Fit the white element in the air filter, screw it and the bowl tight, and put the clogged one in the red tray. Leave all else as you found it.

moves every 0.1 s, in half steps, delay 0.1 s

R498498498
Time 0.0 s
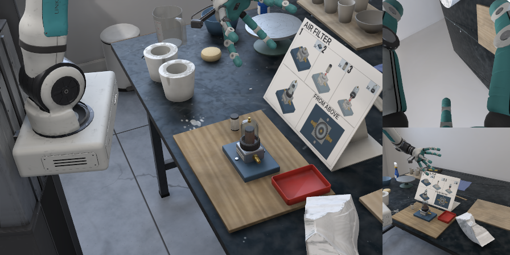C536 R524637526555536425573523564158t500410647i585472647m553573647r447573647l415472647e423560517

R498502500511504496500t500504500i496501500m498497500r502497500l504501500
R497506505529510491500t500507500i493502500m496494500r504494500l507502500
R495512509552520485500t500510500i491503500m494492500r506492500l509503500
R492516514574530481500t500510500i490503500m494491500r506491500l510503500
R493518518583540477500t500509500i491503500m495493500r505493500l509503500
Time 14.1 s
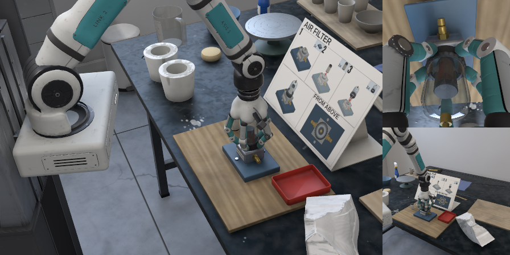C536 R518731547500600500417500556050t500467646i531490646m519526646r481527646l468490646e464584526

R500498500502396500500t500499500i500500501m500499500r500499500l500500501
R500498500500424500500i500499500m501500500r500501500l499500500
R500498500500462500500t500499500i500499500
Ri500499499m500500499r500500499l499500499
R498498498500504500500t500498499i501499499m500501499r499500499l498499499
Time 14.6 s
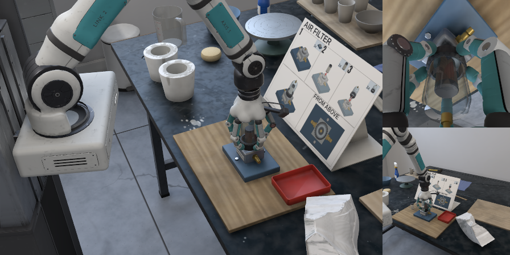C536 R518731547500600500401500485054t500465646i534490647m521528647r481529647l466489647e464584526

R498498498500538500500t500495500i505498499m502504499r496504499l495498500
R498498500500578500500t500495500i506497499m503505500r495504500
R498498498500600500500i504498500
R498498498500604500500r498501500
R497498496500604500500m501500500
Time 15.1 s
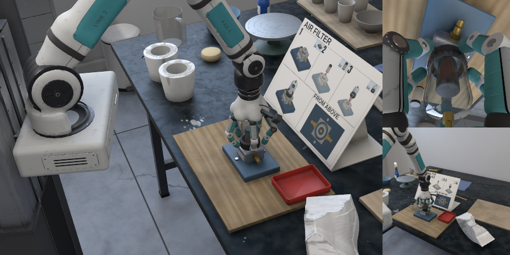C536 R518731547499600500405499532065t500460646i539487646m523533646r476533646l462488646e464584526

R498498498500604500500
R498498498500604500500
R500498498500604500500
R500498498500604500500
R498500498500604500500
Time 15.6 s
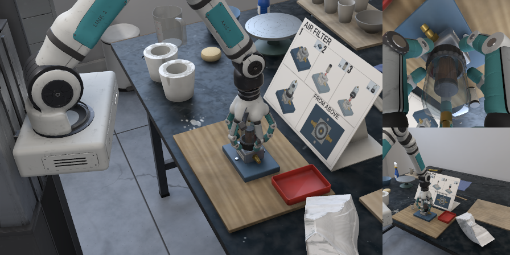C536 R518731547500600500474500597065t500460646i539487646m525533646r476533646l462487646e464584526

R498500498500604500500
R498498498500604500500
R498496498500604500500
R498498498500604500500
R498498498500604500500
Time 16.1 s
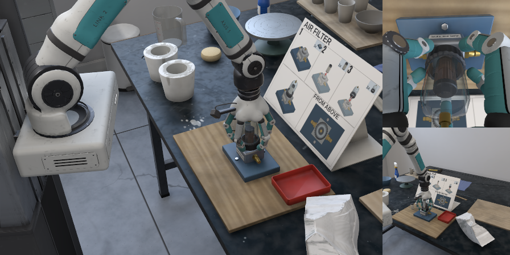C536 R518731547500600500566500575065t500460646i539487646m525533646r476533646l462487646e464584526

R500498498500604500500m500501500
R500498498500604500500t500503500i497501500m498498500r502498500l503501500
R497498496500602500500t500507500i494503500m496495500r504495500l504502500
R497498496502576500500t500504500i491503500m494492500r506492500
R498498498502540500500t500504500i496502500m498497500r502497500l504502500
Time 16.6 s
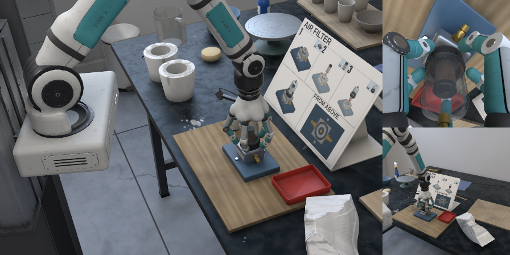C536 R518731547500600500599500488061t500462646i537488646m523532646r477531646l463488646e464584526

R498498498500516500500t500504500i496501500m497497500l504501500
R498498498t500501500i499500500m499500500r500499500l501500500
Rt500506497i490503496m493491496r507490496l510502496
Rt500512495i481506492m488484492r512482492l518505492
Rt500517493i476508489m485479489r515478488l524507489
R498498498500468500500
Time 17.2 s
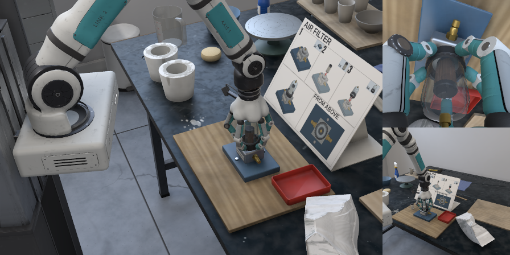C536 R518731547500600500595500470051t500466646i531489646m520527646r480528646l467489646e464584526

R498496498500426500500i478508490m486482490l522508490
R498496498500402500500l522509490
R498496498502394500500m487481490
R500496498502394500500
R500496498500394500500
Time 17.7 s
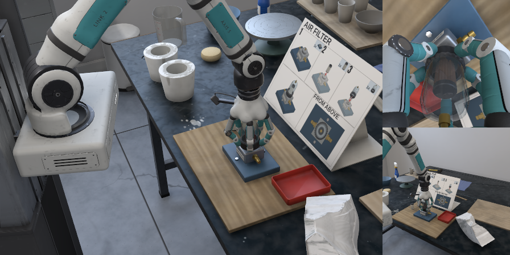C536 R518731547500600500594500534050t500467646i530490646m519526646r480527646l467489646e464584526

R500496498500394498500
R500498498500394498500
R500496498500394500500
R500496498500394500500
R500498498502394500500
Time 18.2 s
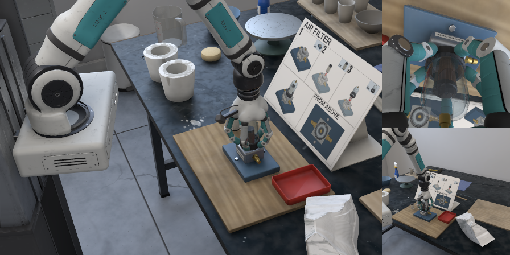C536 R518731547500600500522500597050t500467646i531490646m519526646r481527646l467489646e464584526

R500496500502394500500
R500496500500394498500r514480489l521510490
R500498500500394498500
R500496500500394500500
R500494500502394500500
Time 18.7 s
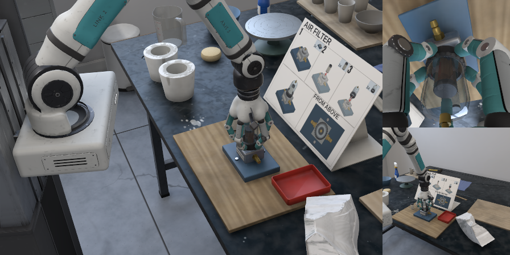C536 R518731547500600500430500572050t500467646i531490646m519526646r481528646l468489646e464584526

R500492500502394500500
R500492500502396500500
R500492502500426500500
R498494500500468498500
hold
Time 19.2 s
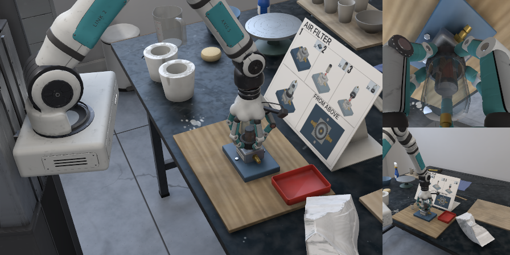C536 R518730547499600500401499490050t500467646i531490646m520526646r481528646l468490646e464583526

R500498500502500500500
R500498500
Ri478508489m485481489r512479489
hold
R498484500
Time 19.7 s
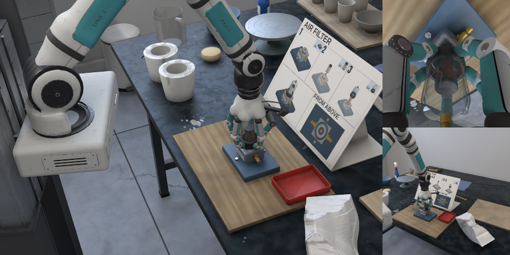C536 R518730547500600500401500486050t500467646i531490646m520526646r481528646l468490646e464583526

R498466500
R498440498500530500500
R497418496500572500500
R497406484500596500500
R494408468500602500500
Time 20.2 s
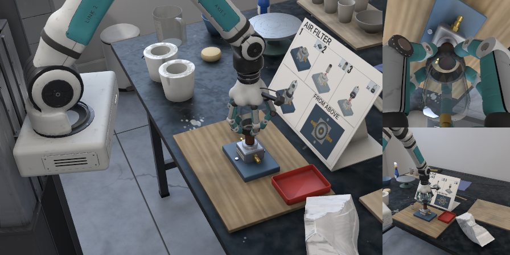C536 R518715547500600500402500521050t500467646i531490646m519526646r481528646l467490646e457577523

R491434441500602500500
R489470413500602502500
R486492399500600502500
R485500395500600500500
R484510397498600500500
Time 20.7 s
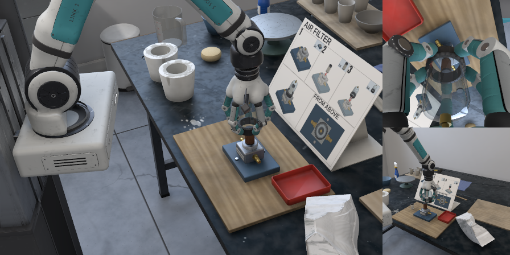C536 R515704527500600501461499592050t500467646i531490646m519526646r481528646l467490646e447568513

R484522399498600500500
R489548415498600500500
R490572435500602500500
R493588459500602500500
R497596480498600500500
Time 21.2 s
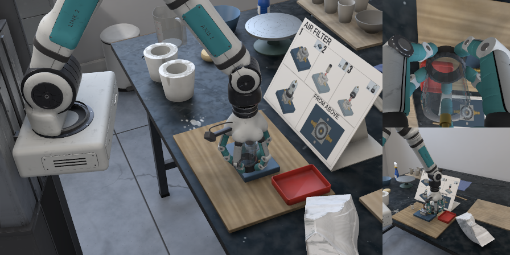C536 R512717505500600501553499585050t500467646i531490646m519526646r481528646l467490646e451570504

R497590494498600500500
R498578498500600500500
R496560499500570498500
R498544498500530498500
R498524500i479509489r512479489l521510490
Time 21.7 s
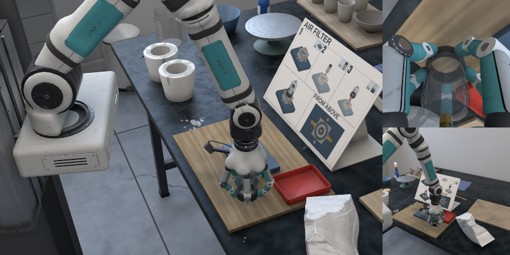C536 R512739503500600500597500523050t500467646i531490646m519526646r481528646l467490646e468583503

R498508498
hold
hold
R498512498
R498524498
R498524498
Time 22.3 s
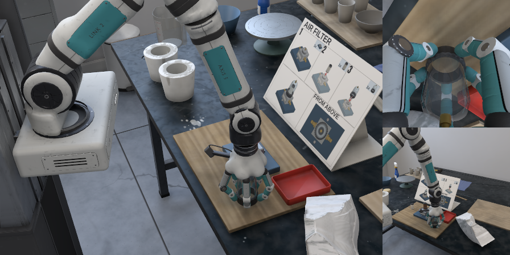C536 R512742503500600500598500522050t500467646i530490646m519526646r480528646l467490646e471586503

R498514498
R498506498
hold
hold
R498498500500504500500t500512495i484506493m489485492r510484493l516508493
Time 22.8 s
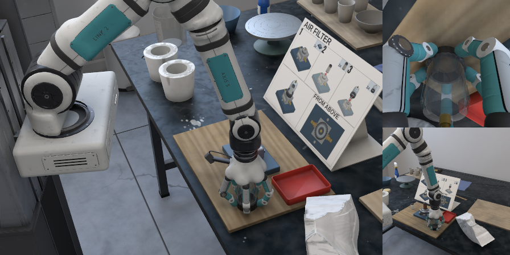C536 R512746503500600500598500522050t500467646i530490646m519526646r480528646l467490646e473589503

R498498500500506500500t500504499i494502498m496495498r503494498l506503498
R500498498500506500500t500499500i501500500m500500501r500500501l499500500
R500498498500506500500m501500500r500501500
R500500498500508500500t500499500m500501500
R498496498500508500500i500500499m500501499r499500499l500500499
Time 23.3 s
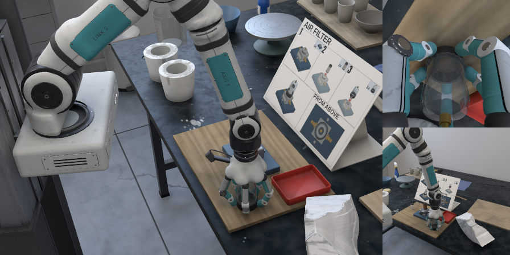C536 R512746503500600500598500518054t500465646i532490646m520528647r480529647l466489646e473589503

R498480498t500497500i502500500m501502500r498502500l498499500
R498458498500506500500t500494500i507498500m504506500r496504500l494498500
R498428498500538500500t500494500r496504500
R498406498500572500500m503504500r497503500l496499500
R500394500500586500500r499501500l499499500
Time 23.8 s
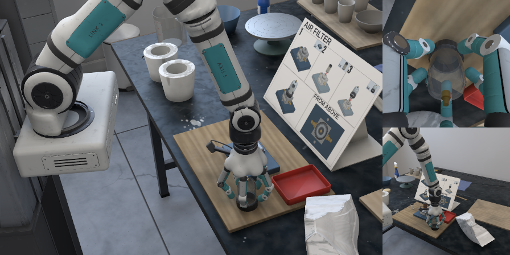C536 R512737503500600500600500502064t500460646i537488646m523532647r477533647l461488646e467583503

R499396506500588500500t500501500i499500500m499498500r501498500l501500500
R504414532500588500500t500505500i495501500m497495500r503495500l505501500
R507438562502586502500t500509500i492502500m495492500r505493500l508502500
R509468584502582502500t500511500i490503500m494492500r506491500l510503500
R510490592500580500500t500504500i496501500m497496500r503496500l509503500
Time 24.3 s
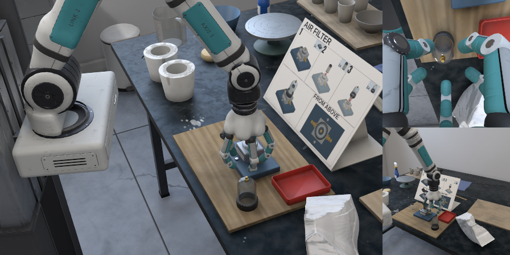C536 R513713510500600500570500429058t500463646i536488646m522530647r478530647l464488646e451570506

R511500594500580500500t500504500i496501500m497496500r503496500l504502500
R511500594502580500500t500501500i499500500m499499500r501499500l500501500
R509498586502582500500t500506498i492503497m495493497r506493497l506502497
R507498576502586500500t500501500i499501500m499499500r501499500l501500500
R507498564502590500500t500503499i496502499m497495498r503496498l505501499
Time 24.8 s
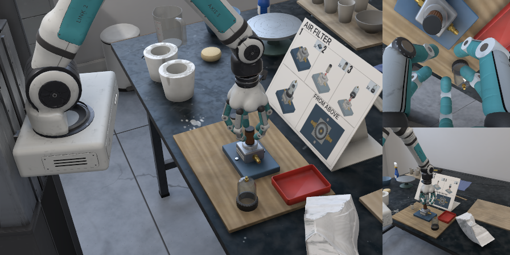C536 R516712536500600500502500400043t500470646i529490646m517524646r482524646l471491646e453572517

R504500546500590500500t500508497i490503496m493490495r507491495l511503496
R503500526500572500500t500499501i501499501m501502501r499502501l499500501
R500498510502538500500i503499502
hold
hold
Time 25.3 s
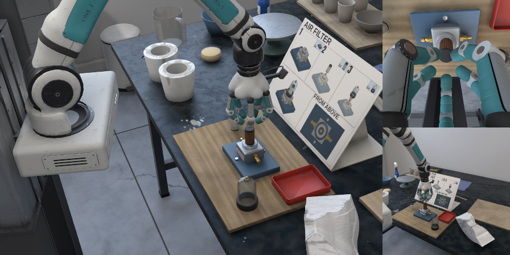C536 R518712547499600500440500420035t500473646i525492645m514520645r485521645l476492645e454574522

hold
R500514498500518500500t500501500i499500500m500499500r500499500l501500500
R500530498500538500500t500505498i494502498m496494498r504495498l506502498
R500542498500546500500t500501500i499500500m500499500r500499500l501500500
R499544496500544498500
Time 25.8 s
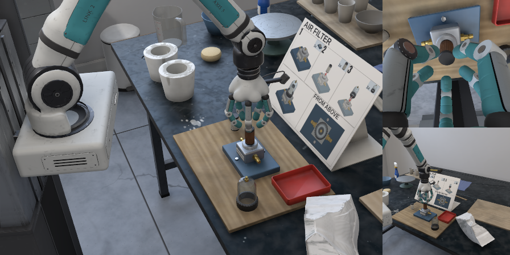C536 R518716547499600500429500430039t500472646i526492646m516522646r484523646l474492646e456576523

R499538496500528498500
R498526498t500501501i500500501m500500501r500500501l500500501
R498512498t500505500i496502500m497496500r503496500l504501500
Rt500508500i492503500m495493500r505493500l507503500
Rt500506500i495502500m497496500r506492500l510503500
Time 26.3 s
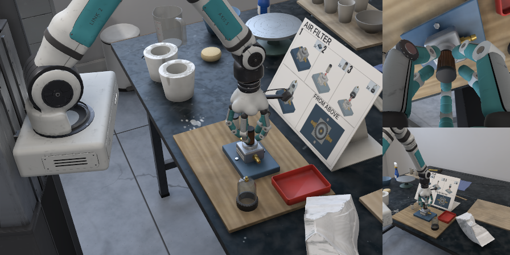C536 R518725547500600500416500446037t500474647i525492647m516521647r484522647l475492647e461580525

Rt500505500i495501500m497496500r503496500l504501500
Rt500505500i495501500m497496500l505501500
Rt500504498i495501498m497496498r503496497l504501497
Rt500507496i490503495m494492495r507491494l510503495
Rt500509494i488504492m492489492r509488492l513504492
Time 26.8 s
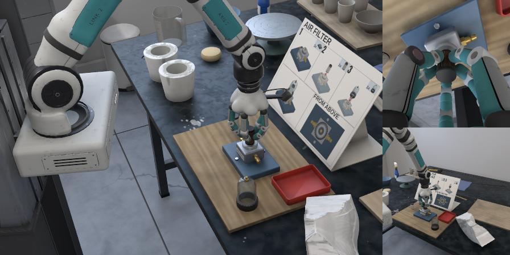C536 R518725547500600500416500446024t500481647i518494647m512516647r488516647l481494647e461580525

Ri489504493
Rm493490493r508489493
Rt500508496m493491494l511504494
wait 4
R498494498
hold
Rm492490493r508488493l512505493
Rt500510495i487504493m491488492r509487492l514505492
Rt500511494i485505491m490487491r510485491l515506491
R500494498500492500500t500512494i484505491m490486490r510485490l516506491
R500494498500476500500
R500494498500458500500
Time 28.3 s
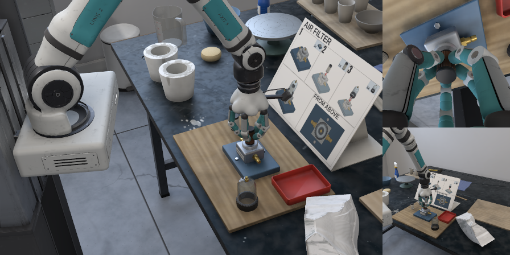C536 R518725547500600500418500442021t500481646i518495646m511515646r488515646l482494646e461580525

R500494498502440500500
R498494500502422500500i484503491r512487490l516509490
R498494498500406500500
R498494498500396498500
R498494498500394498500
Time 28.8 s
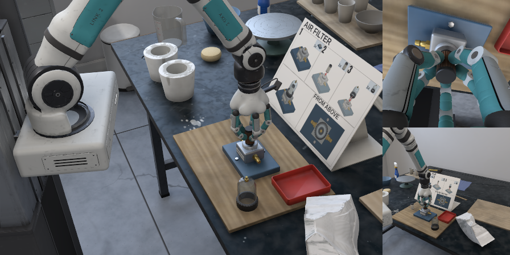C536 R518725547500600500474500403021t500482646i517495646m511515646r488515646l482494646e461580525

R500494498500394500500
R500494498500394500500
R500494498500394500500
R500494498500394500500
R500494498502394500500
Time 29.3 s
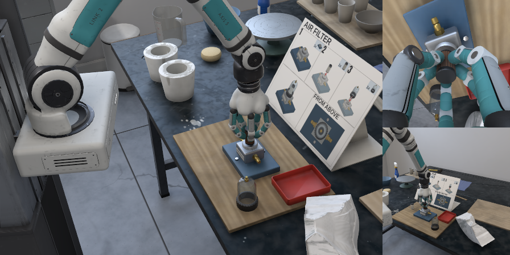C536 R518725547500600500567500426021t500482646i517494646m511515646r489515646l482494646e461580525

R500494498502394500500
R500494498500394500500
R500494498500394500500
R500494498500396500500
R500494498500396500500
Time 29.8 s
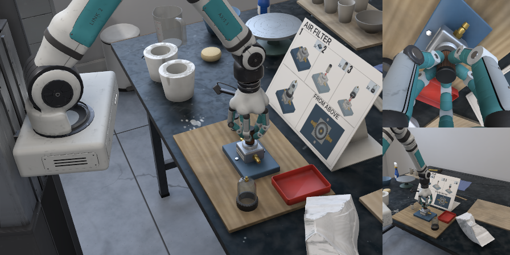C536 R518725547499600500599501516021t500481646i517494646m511515646r489515646l482494646e461580525

R500494498502394500500
R500494498502394500500
R500494498500394498500
R500494498500394498500
R500494498500394500500
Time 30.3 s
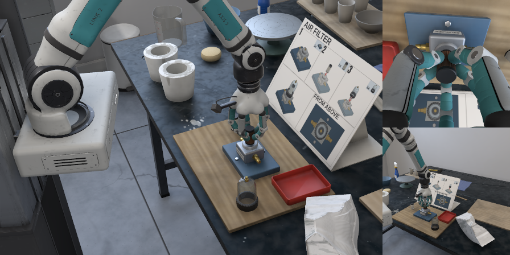C536 R518725547500600500541500591021t500481646i518494646m511515646r489515646l482494646e461580525

R500494498500394500500
R500494498500394500500i484505491r509485491l515506491
R500494498502394500500
R500494498502394500500
R500494498500394500500
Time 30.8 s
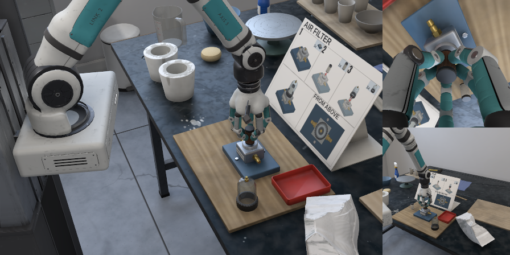C536 R518725547500600500446500584021t500482646i518494646m511515646r489515646l482495646e461580524

R500494500500394500500
R500494500500396500500t500507496i490503495m493492495r506490495l510504495
R500494498502396498500t500501499i498501499m499499499r501498499l502501499
R498494498502406498500t500499500i501500500m501500500r500501500l499500500
R498494498500442500500
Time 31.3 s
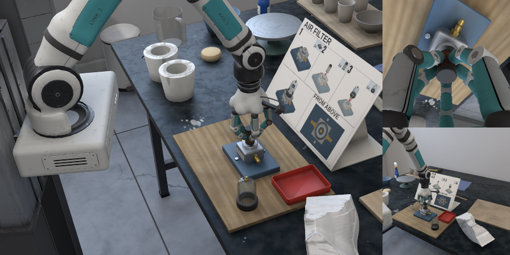C536 R518724547500600500400500502024t500481646i519495646m512516646r488516647l481494646e461580524

R498496498500478500500t500499499i500499499m500500499r500500499l499500499
R498498498500498500500t500499499i500499499m500500499r500500499
R498498498500518500500t500496500i503498499m502503499r498503499l496499500
R498498498500558500500t500495501i505498500m503504500r497504500
R498498498500592500500l496498501
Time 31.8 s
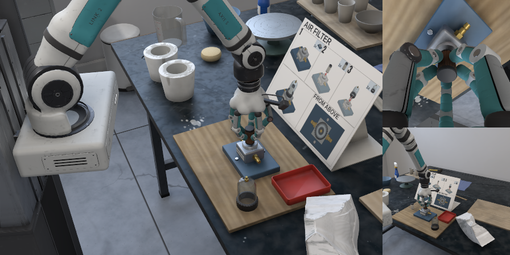C536 R518724547500600500400500495029t500478646i521493646m513518646r487518646l479494646e461580525

R497498496500606500500i503499501m501502501
R497498496500608500500r499500500
R498498498500606500500
R498498498500606500500
R498498498500608500500
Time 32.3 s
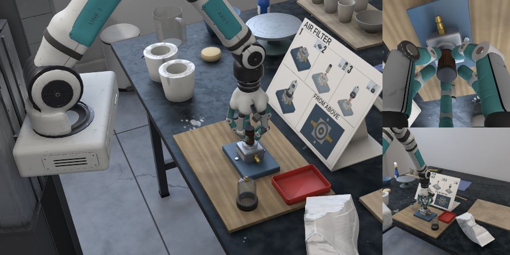C536 R518724547500600500441500581035t500475647i525492647m515521647r484521647l476492647e461580524

R498498498500608500500
R500498498500606500500
R500498498500606500500
R498498498500608500500
R498498498500608500500
